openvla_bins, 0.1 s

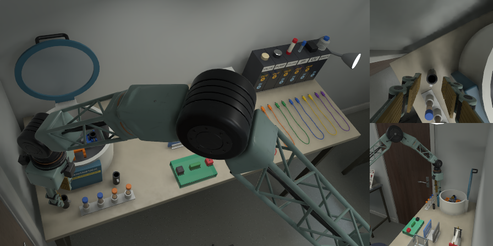R -404 230 1061, -16 59 79, 20 -77 61, 47. Base. Camera 1997, 16 -59 -79

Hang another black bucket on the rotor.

127 132 133 128 128 128 55 128 128 128
